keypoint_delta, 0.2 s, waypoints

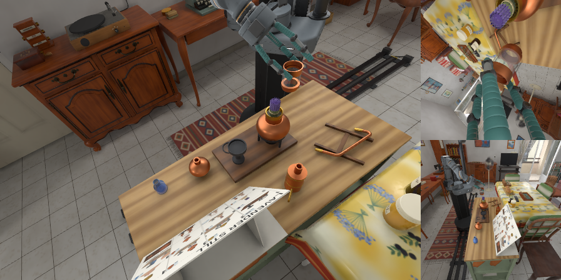R 200 406 555, 66 61 -43, -50 79 35, 68. Base. Camera 722, -13 79 60, 99 16 0

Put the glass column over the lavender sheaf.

R473475473485504484495496489 B500500500
